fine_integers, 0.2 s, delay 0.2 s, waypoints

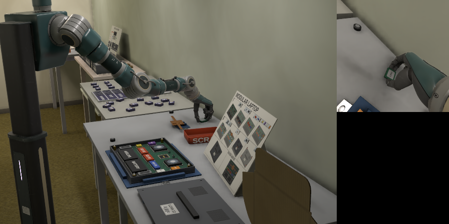R 681 -347 15, 0 1 -100, 92 -40 0, 33, tips 15 21 125, 24 69 125, 6 69 125, -10 40 65, -21 39 59. Base. Camera -1215 -1532 704, 77 57 -28, 58 -81 -4
68087,-34677,1471,-26239,-17119,-108,3281,1520,2092,12464,2373,6854,12541,649,6892,12529,-998,4008,6544,-2140,3905,5901,0,0,0

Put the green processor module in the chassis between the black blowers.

68087,-34677,3471,-26215,-17099,-77,1640,1613,2864,12357,2373,6554,12441,649,6592,12429,-996,4046,6116,-2093,3912,5482,13,85,1
